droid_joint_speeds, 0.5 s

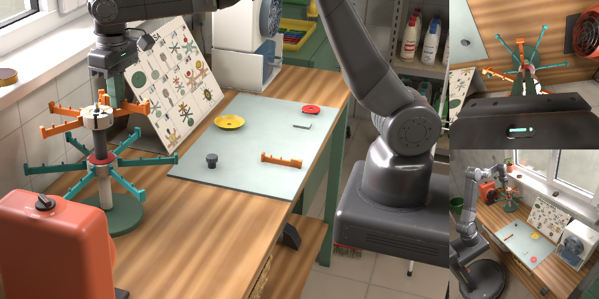R joints -27 42 53 0 84 -149, 632 214 308, 0 0 -100, 8 100 0, 5. Torso joints 537. Base. Camera 2 1255 859, 31 -82 -49, -94 -35 1

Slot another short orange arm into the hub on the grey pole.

[-0.01, 0.02, -0.01, -0.01, -0.02, -0.04, 1.00, 0.000, 0.000, 0.000, 0.000]
